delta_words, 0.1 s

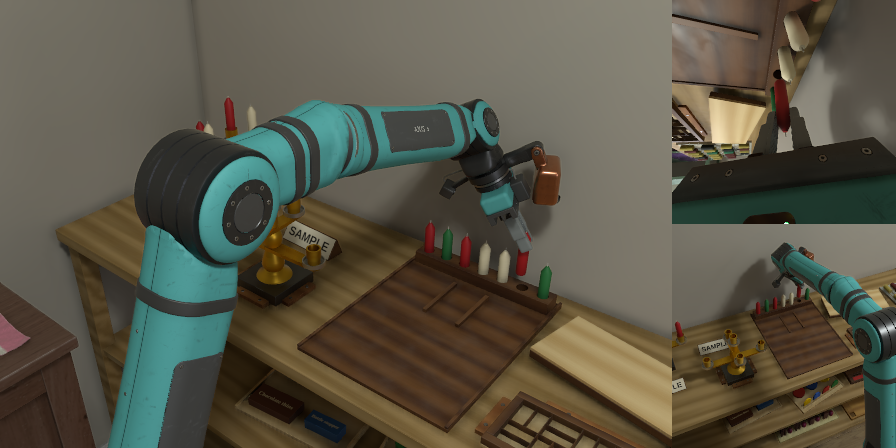R 311 654 1041, 48 87 -12, 25 0 97, 18. Camera 782, -1 51 86, 100 2 0

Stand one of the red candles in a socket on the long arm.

R left 35 up 51 away 9 close 17
